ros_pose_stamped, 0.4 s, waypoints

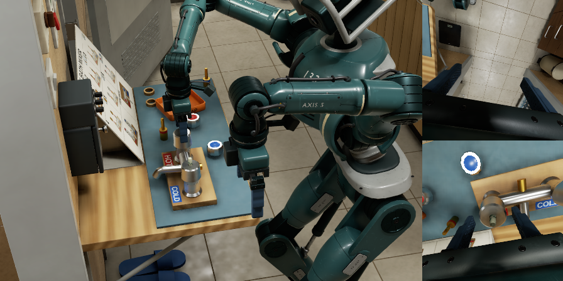R 424 -135 127, 1 0 -100, 1 100 0, 68. L 371 466 395, 0 0 -100, 0 100 0, 110. Base. Camera 601 1456 1263, -13 -80 -59, -98 19 -4
right_pose: {position: {x: 0.4243, y: -0.1351, z: 0.1274}, orientation: {x: 0.004, y: 1.000, z: 0.001, w: 0.003}}
right_gripper: {position: 0.0684}
left_pose: {position: {x: 0.3714, y: 0.4664, z: 0.3953}, orientation: {x: 0.000, y: 1.000, z: 0.000, w: 0.000}}
left_gripper: {position: 0.1100}
base: {forward: 0.0000, left: 0.0000, turn_left: 0.000}

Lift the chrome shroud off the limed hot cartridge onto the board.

right_pose: {position: {x: 0.4250, y: -0.1344, z: 0.1002}, orientation: {x: 0.003, y: 1.000, z: 0.001, w: 0.003}}
left_pose: {position: {x: 0.3714, y: 0.4665, z: 0.3953}, orientation: {x: 0.000, y: 1.000, z: 0.000, w: 0.000}}
base: {forward: -0.0002, left: -0.0001, turn_left: 0.000}
